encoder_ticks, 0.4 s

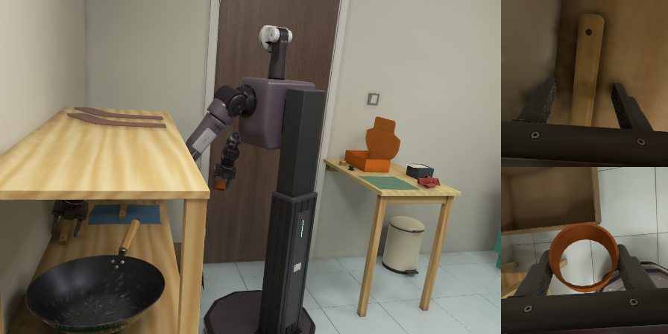R joints 49 30 -84 99 -64 -56 -6, 435 -71 781, 37 -3 -93, -49 -86 -16, 66. L joints 15 29 74 53 -17 -72 -87, 308 757 774, 25 15 -96, -41 -88 -24, 62. Torso joints 766. Base. Camera -1060 1257 1409, 67 -70 -25, -70 -71 9
2609,2394,1088,3176,1321,1410,1979,66,2224,2380,2895,2650,1860,1224,1059,62,766,0,0,2048

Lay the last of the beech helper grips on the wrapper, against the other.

2609,2394,1088,3176,1321,1410,1979,64,2226,2383,2899,2646,1858,1224,1058,15,766,0,0,2048
